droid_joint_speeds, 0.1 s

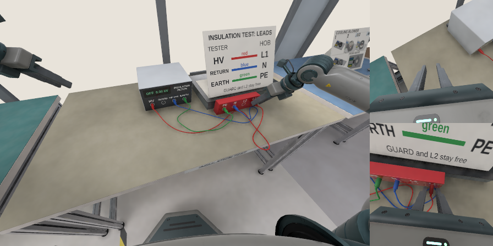R joints 74 75 -65 114 -103 74 26, 616 -440 54, 49 10 -87, 21 -98 0, 30. L joints 132 71 -113 110 -87 70 27, 625 427 204, 54 -13 -83, -21 -98 1, 34. Torso joints 577. Base. Camera 134 -8 452, 68 -7 -73, -10 -99 0

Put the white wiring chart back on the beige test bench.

[0.30, 0.04, 0.22, 0.05, 0.30, 0.43, -0.03, 0.77, -0.23, -0.29, 0.16, -0.08, 0.33, -0.24, -0.13, 0.74, 0.000, 0.000, 0.000, 0.00]
